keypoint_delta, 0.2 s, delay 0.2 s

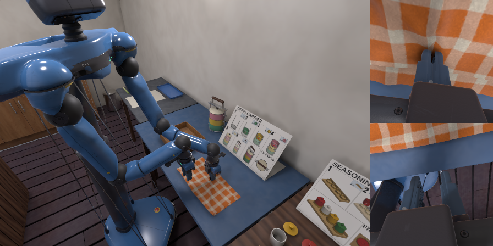R -37 782 655, 3 100 2, 51 0 -86, 26. L 105 915 742, 1 100 1, -51 0 86, 3. Base. Camera 1749, -4 57 82, 100 6 0

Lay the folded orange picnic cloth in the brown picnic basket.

R501500500500501499500501499 L505493505496500503501501495 B500500500
